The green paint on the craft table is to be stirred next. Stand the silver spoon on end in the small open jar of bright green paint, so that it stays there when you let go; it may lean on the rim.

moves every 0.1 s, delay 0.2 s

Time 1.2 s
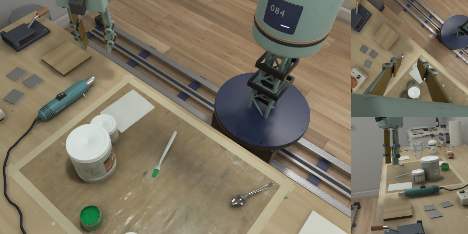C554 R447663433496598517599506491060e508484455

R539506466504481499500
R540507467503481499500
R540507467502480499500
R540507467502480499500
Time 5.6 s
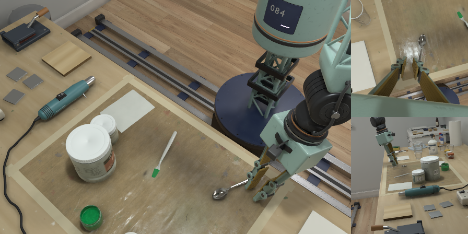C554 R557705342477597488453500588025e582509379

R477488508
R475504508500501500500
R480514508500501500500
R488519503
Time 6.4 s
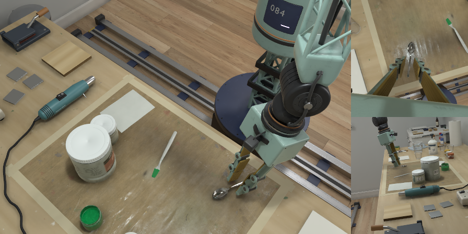C554 R546705346477597489455500589031e573507383

hold
hold
R500503500
R500503500500500500490
R500503500500500500490
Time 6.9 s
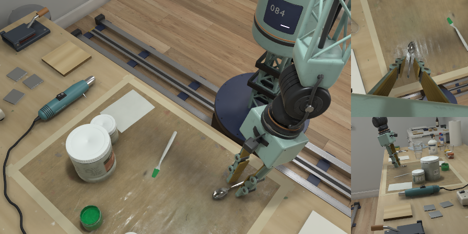C554 R546705346477597488455500589031e573509382

R500503500500500500476
hold
hold
hold
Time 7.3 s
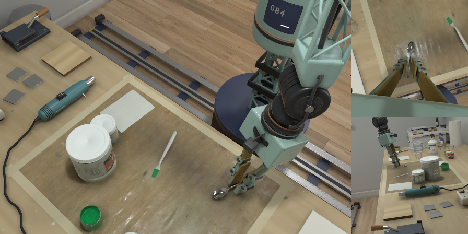C554 R546706346477597488455500589009e573509382

R500499499500501500500
R501489497498505498500
R502478494495510496500
R500474489493518493500
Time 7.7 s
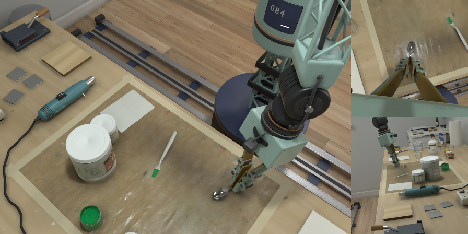C554 R546706346477597488455500589006e573509382

R499478485492524489500
R495481482491527487500
R492482483490527487500
R489484483490524489500
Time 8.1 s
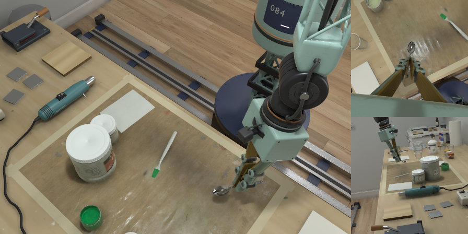C554 R546696341483597484480512597006e571501388

R487486485491521490500
R485486486491521491500
R480485484490524490500
R475484484488526489500
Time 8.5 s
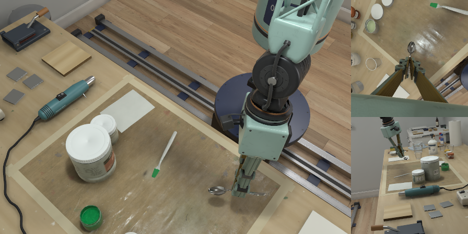C554 R542689335492597476520526595006e564497393

R469484484487527490500
R465485485488527490500
R463487486488527491500
R459488488487527491500
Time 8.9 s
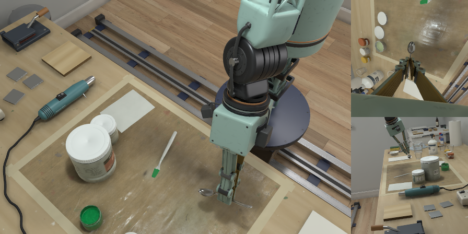C554 R532683328494593463559533574006e555495399

R456489489487527492500
R454490491487527493500
R452492492487527495500
R450493493487528496500
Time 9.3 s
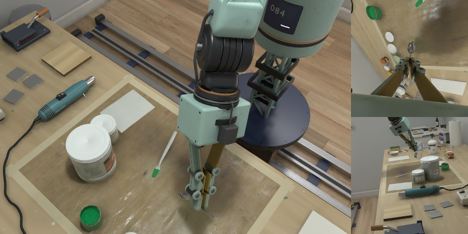C554 R517678323491587452585533542006e546496403

R450495495487528497500
R450496497487527498500
R450497498487527499500
R451499499487528499500
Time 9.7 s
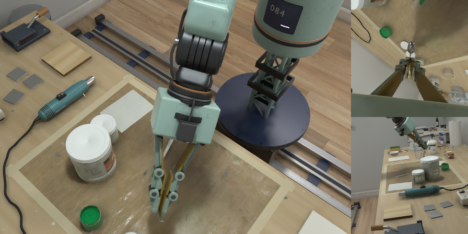C554 R492674319474577442596526492006e538499405

R454501500487528500500
R456502502487528502500
R461504503488527503500
R466506502489527504500
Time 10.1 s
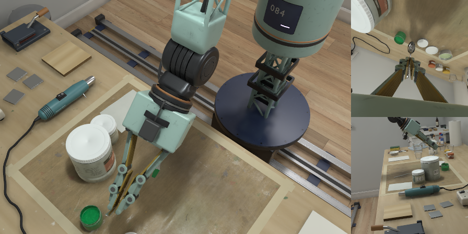C554 R470673319454568443585516450006e534506402

R472508504489528504500
R479509505489527504500
R488509505491524505500
R496509504494519504500
